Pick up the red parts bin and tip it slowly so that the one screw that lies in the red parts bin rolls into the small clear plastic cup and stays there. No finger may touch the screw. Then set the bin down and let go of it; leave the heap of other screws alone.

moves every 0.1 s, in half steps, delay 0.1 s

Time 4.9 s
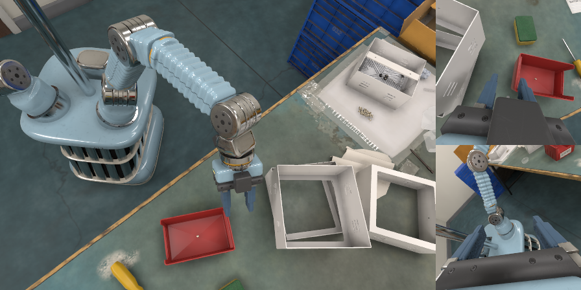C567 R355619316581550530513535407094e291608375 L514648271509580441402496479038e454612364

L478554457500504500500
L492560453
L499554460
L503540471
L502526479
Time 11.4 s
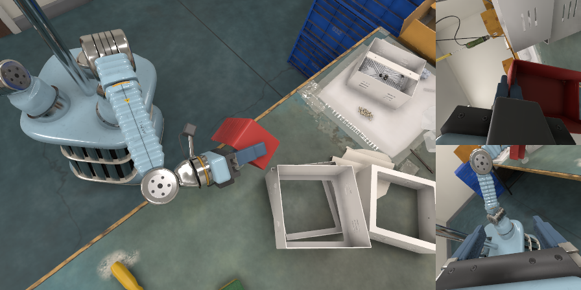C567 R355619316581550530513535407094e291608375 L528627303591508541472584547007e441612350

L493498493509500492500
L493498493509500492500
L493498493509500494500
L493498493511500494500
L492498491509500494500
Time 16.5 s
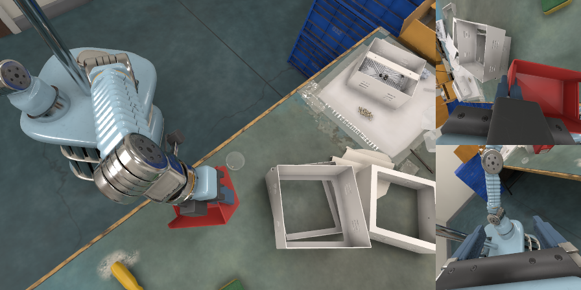C567 R355619316581550530513535407094e291608375 L509629273558581495418558495007e444617341

L503530471468502528500
L505536473469504530500
L505540473469504530500
L508544474467504530500
L506548475467502530500
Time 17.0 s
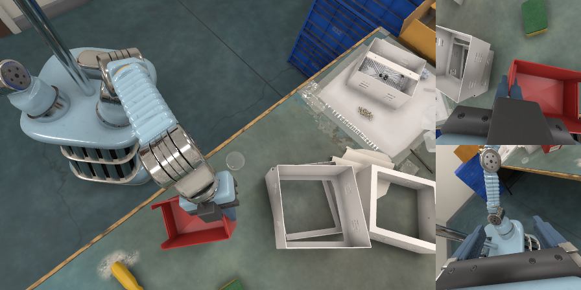C567 R355619316581550530513535407094e291608375 L510639266538588472407535485007e450617346

L504552479467502530500
L505558481469502530500
L503562483468504528500
L501568484470504528500
L500564490474502523500
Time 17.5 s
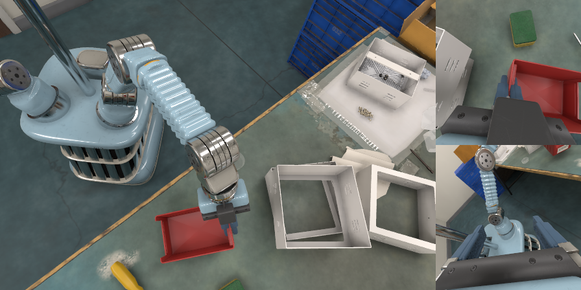C567 R355619316581550530513535407094e291608375 L512653261517584449402508481007e455615354

L499558494481502520500
L498544500488502512500
L496530501
L496512503
hold
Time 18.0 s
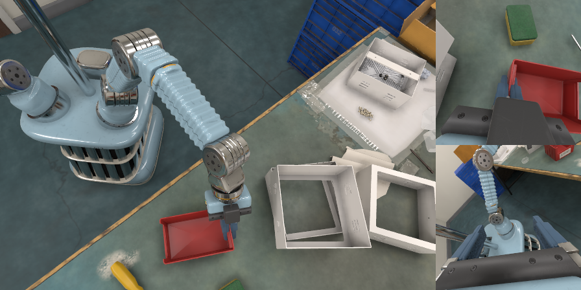C567 R355619316581550530513535407094e291608375 L511663260508580441402497482007e456615357

hold
hold
L500498502500500500531
hold
hold
hold
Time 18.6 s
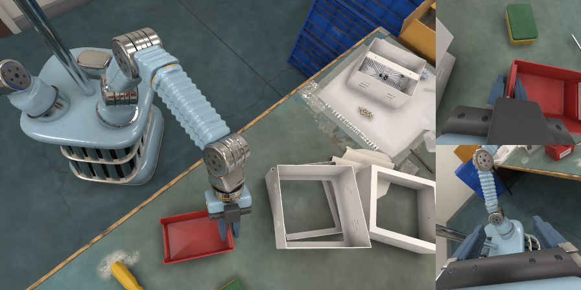C567 R355619316581550530513535407094e291608375 L512664260508580441402496481035e457615357

hold
hold
L497486509
L496470521
L493444540498500498504
L491424554
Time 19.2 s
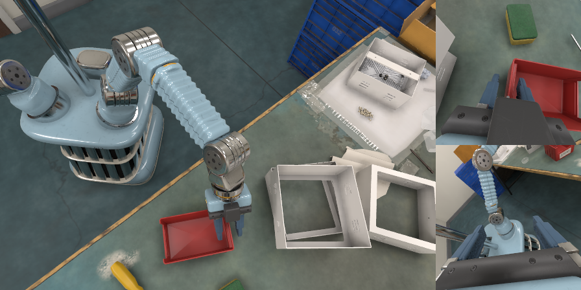C567 R355619316581550530513535407094e291608375 L511661262508580441402497482038e456614360

L497410562500500500528
L506402558
L518410546502500500529
L530422529500500500500
L529448513
